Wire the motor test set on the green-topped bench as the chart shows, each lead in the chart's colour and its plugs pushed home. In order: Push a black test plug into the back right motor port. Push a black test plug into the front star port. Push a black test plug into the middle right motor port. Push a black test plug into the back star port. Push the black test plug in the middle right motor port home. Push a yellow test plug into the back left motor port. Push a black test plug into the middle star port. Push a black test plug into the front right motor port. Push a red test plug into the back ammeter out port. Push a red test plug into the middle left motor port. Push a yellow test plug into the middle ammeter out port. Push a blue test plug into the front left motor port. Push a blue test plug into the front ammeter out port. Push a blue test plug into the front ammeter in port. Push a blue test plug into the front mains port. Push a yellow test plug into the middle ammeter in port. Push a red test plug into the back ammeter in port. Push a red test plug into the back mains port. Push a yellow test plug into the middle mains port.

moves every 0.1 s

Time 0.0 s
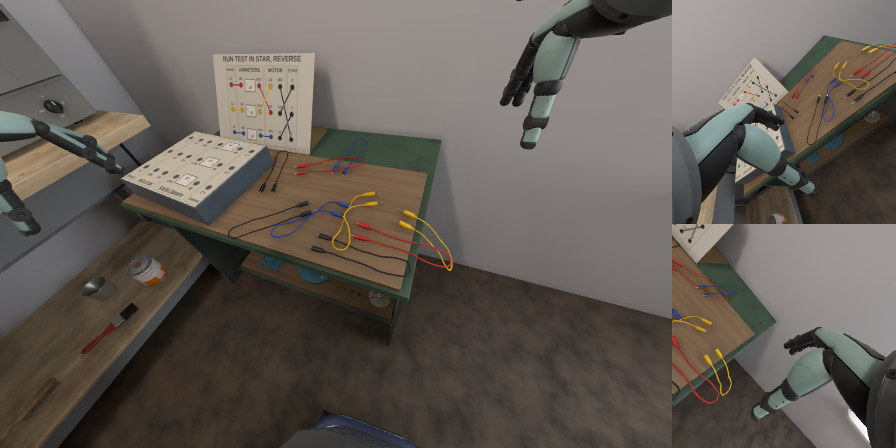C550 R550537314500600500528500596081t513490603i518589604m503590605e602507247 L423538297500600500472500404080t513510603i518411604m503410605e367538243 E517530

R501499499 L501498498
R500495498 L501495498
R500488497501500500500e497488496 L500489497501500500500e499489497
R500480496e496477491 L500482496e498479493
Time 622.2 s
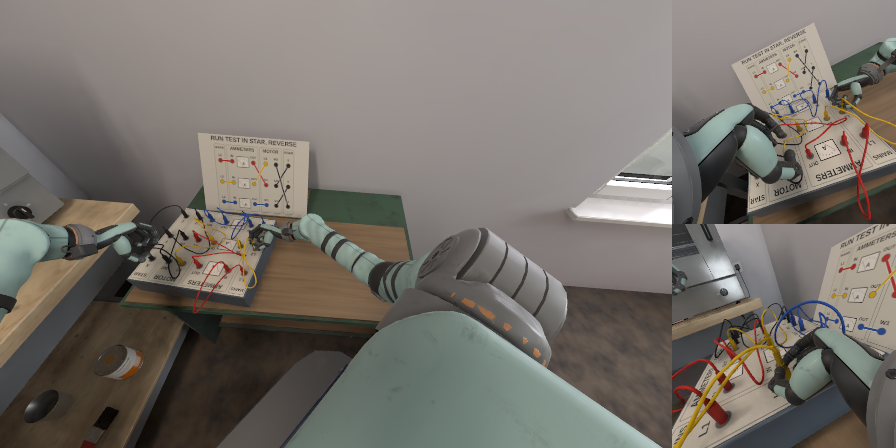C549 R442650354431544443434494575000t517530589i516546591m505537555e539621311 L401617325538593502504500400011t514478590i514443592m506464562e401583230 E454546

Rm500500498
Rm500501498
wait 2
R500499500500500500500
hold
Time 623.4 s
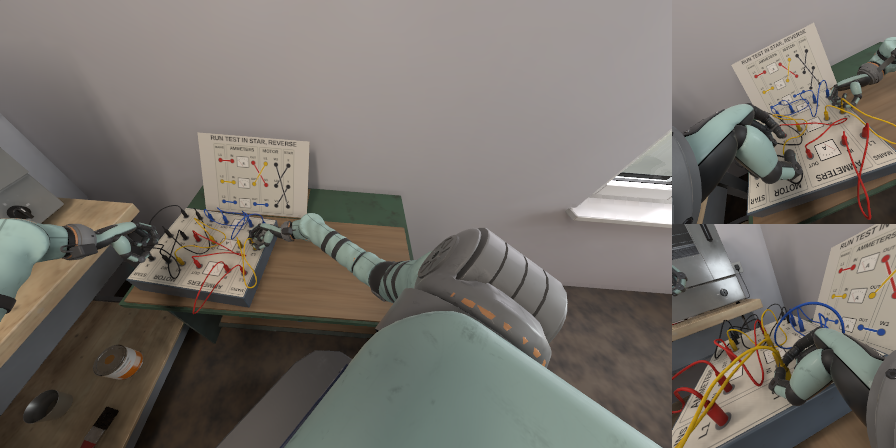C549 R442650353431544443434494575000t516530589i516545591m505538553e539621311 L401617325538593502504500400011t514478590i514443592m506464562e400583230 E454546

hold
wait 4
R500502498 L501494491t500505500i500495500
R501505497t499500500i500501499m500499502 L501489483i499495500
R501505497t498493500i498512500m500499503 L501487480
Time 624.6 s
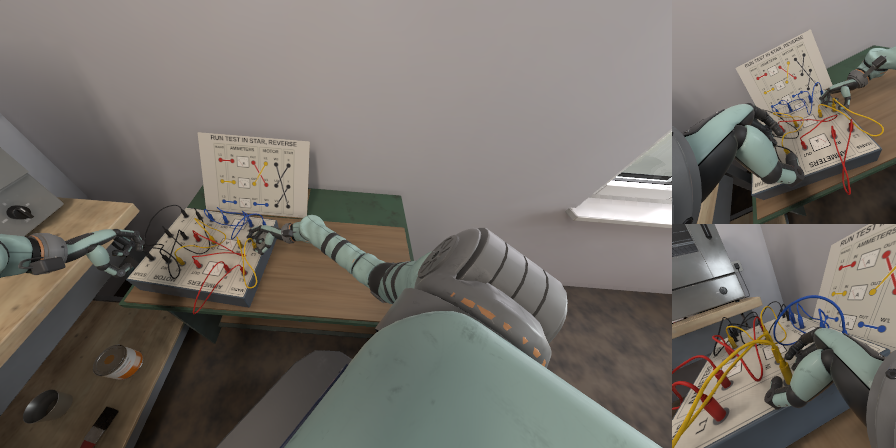C549 R443652353431544443434494575019t513518591i514562591m505536560e539621310 L402610313537593502505500400019t514483590i514439592m506463562e394584217 E454546

R521486510501500499500 L502487480
R533479514502499497500 L502487481
R541473515503498495500 L501489484
R545470511504498493500 L501493491
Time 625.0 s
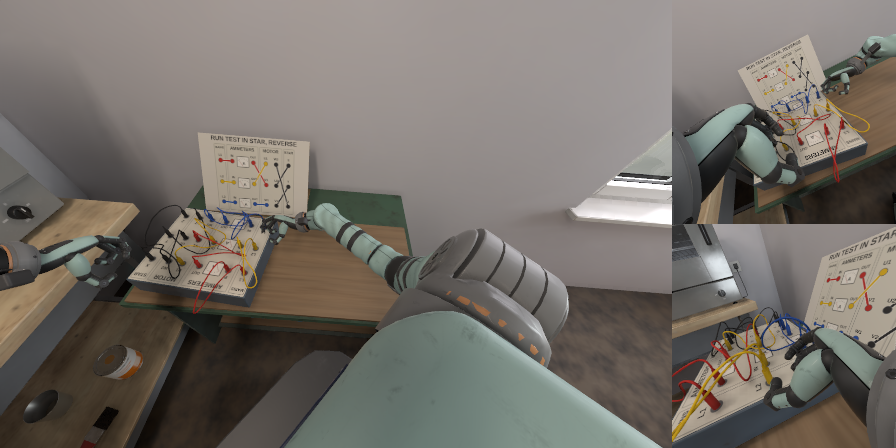C549 R456644359434549444433495574019t514517590i514562591m505536562e551618315 L402605305537593502505500400019t514483590i514438592m506463562e391582210 E454546

R548469506505497491500 L501497497
R549471501506496491500
R546473496506495491500
R541476495506495492500 L500499498
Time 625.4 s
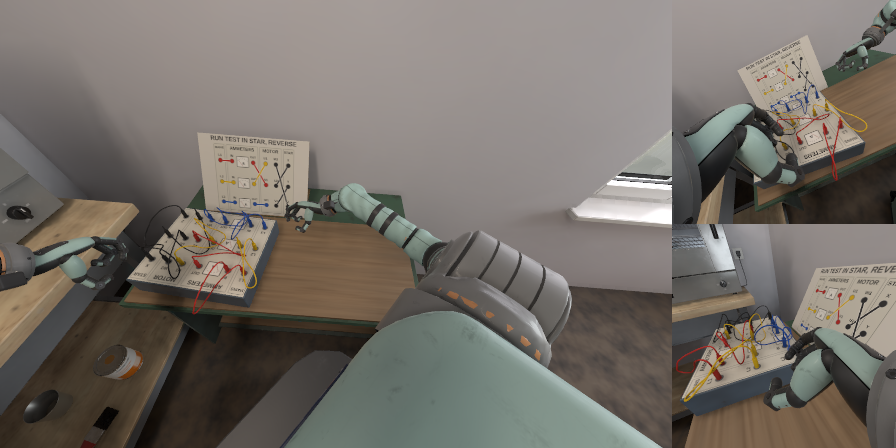C549 R475633360443561446430498571019t514517590i514562591m505536562e572609318 L402605305538593502504500400019t514483590i514438592m506463562e391582210 E454546

R534480495505496494500
R526484496503497495500
R518489497502497496500
R509493498
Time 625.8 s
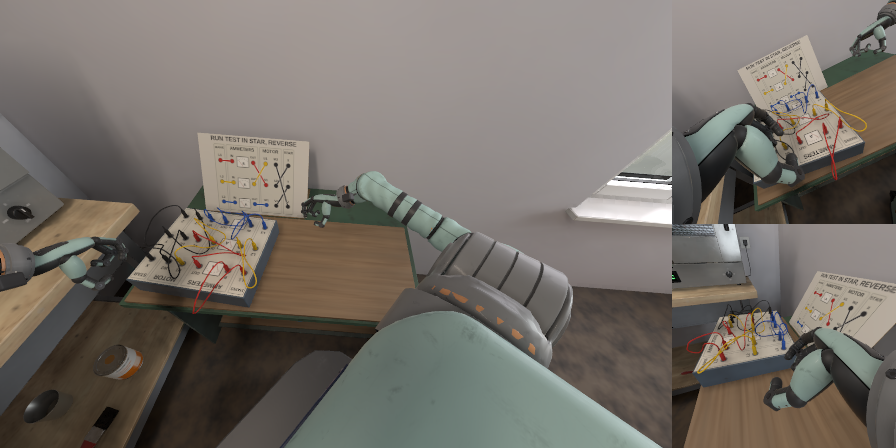C549 R489626359452571448426500567019t514517590i514562591m505536562e583601319 L402605305538593502504500400019t514483590i514438592m506463562e390582210 E454546

R503497499
hold
hold
hold
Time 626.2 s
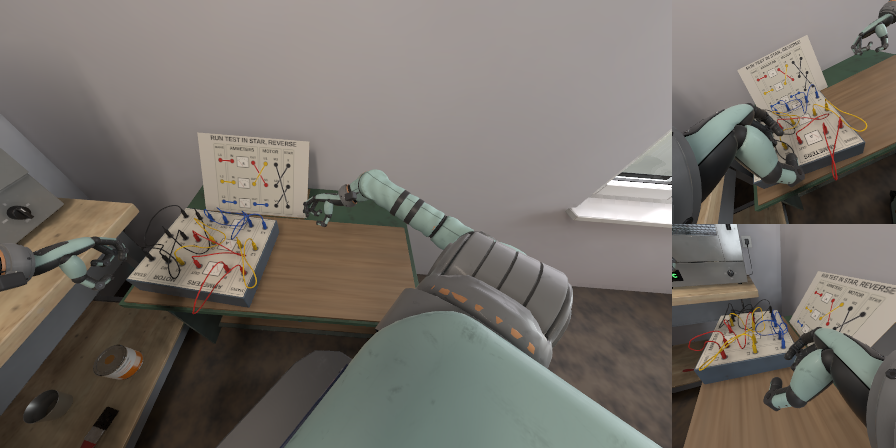C549 R490625359453571447426500567019t514517590i514562591m505536562e583600318 L402605305538593502504500400019t514483590i514438592m506463562e391582210 E454546

hold
hold
hold
hold
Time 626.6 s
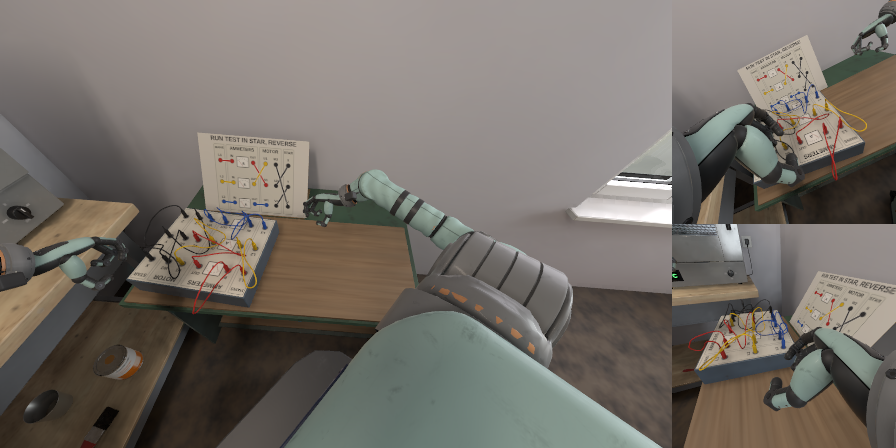C549 R490625359453571447426500567019t514517590i514562591m505536562e583600318 L402605305538593502504500400019t514483590i514438592m506463562e391582210 E454546

hold
hold
hold
hold
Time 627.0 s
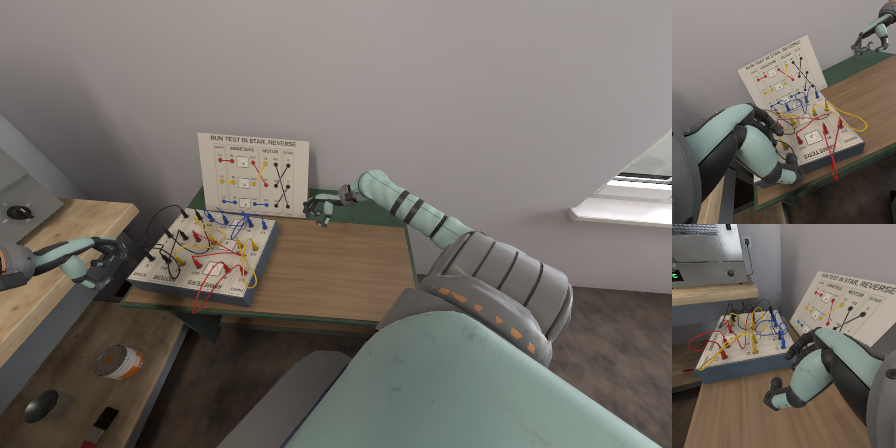C549 R490625359453571447426500567019t514517590i514562591m505536562e583600318 L402605305538593502504500400019t514483590i514438592m506463562e391582210 E454546

done
